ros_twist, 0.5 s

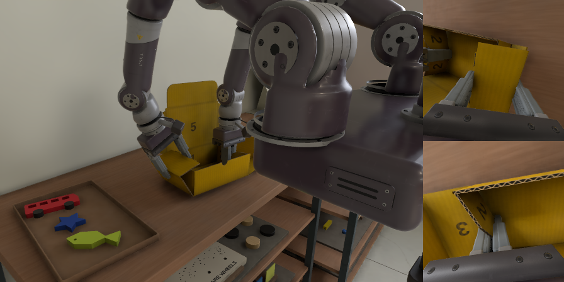R 463 -107 19, 0 2 -100, 1 100 2, 7. L 470 90 80, -7 -44 -90, 1 90 -44, 68. Base. Camera -163 557 428, 68 -65 -34, -69 -73 0

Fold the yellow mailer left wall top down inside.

right_twist: {linear: {x: -0.001, y: -0.001, z: 0.000}, angular: {x: 0.00, y: 0.00, z: 0.00}}
right_gripper: {position: 0.000}
left_twist: {linear: {x: -0.008, y: 0.021, z: -0.025}, angular: {x: 0.29, y: 0.11, z: -0.04}}
left_gripper: {position: 0.058}
cmd_vel: {linear: {x: 0.000, y: 0.000}, angular: {z: 0.000}}
